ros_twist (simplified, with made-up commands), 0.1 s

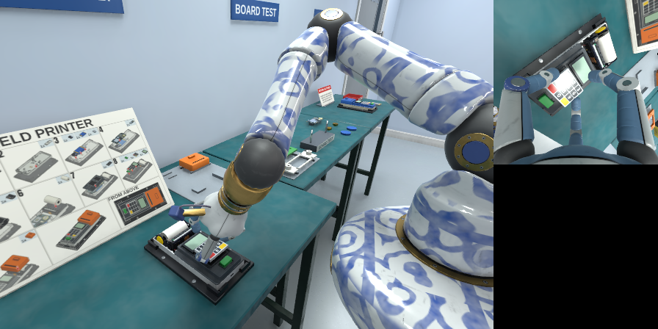R 477 57 75, 48 -13 -87, 18 -95 25, 55, tips 0 -37 146, 26 15 145, -33 20 147. Base. Camera 243 422 469, 33 -83 -45, -92 -38 2

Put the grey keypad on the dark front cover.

twist: {linear: {x: 0.002, y: 0.000, z: -0.028}, angular: {x: 0.00, y: 0.00, z: 0.00}}
gripper: {position: 0.040}
thumb: {thumb_x: 0.000, thumb_y: 0.000, thumb_z: 0.000}
index: {index_x: 0.000, index_y: 0.000, index_z: 0.000}
middle: {middle_x: 0.000, middle_y: 0.000, middle_z: 0.000}
cmd_vel: {linear: {x: 0.000, y: 0.000}, angular: {z: 0.00}}
